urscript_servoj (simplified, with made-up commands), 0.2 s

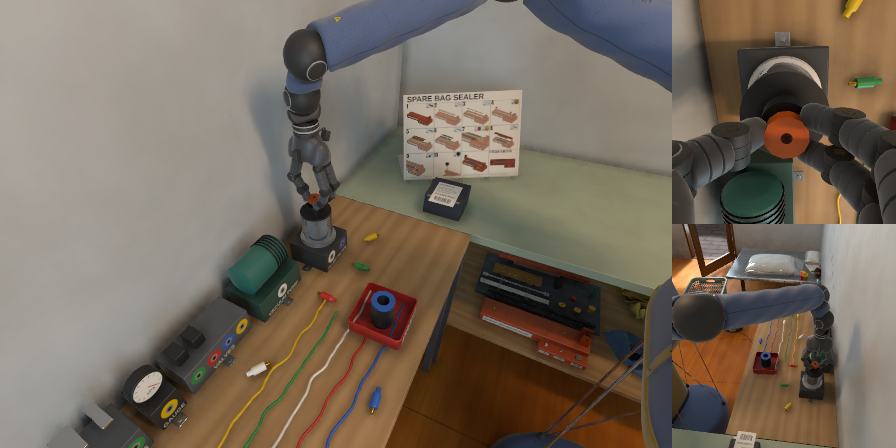R joints 113 13 -120 79 -70 27 -24, 886 -25 201, -1 0 -100, -100 1 1, 22, tips 0 -23 176, 15 21 177, -15 20 179. Torso joints 680. Camera 399 527 725, 46 -61 -64, -82 -57 -5
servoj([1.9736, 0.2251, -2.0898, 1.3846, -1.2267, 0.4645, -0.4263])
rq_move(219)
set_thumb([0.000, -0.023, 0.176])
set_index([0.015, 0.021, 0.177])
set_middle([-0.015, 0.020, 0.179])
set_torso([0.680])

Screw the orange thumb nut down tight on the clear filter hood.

servoj([1.9449, 0.2383, -2.0362, 1.3699, -1.2830, 0.4289, -0.0194])
rq_move(244)
set_thumb([0.000, -0.010, 0.171])
set_index([0.015, 0.011, 0.174])
set_middle([-0.015, 0.006, 0.173])
set_torso([0.679])
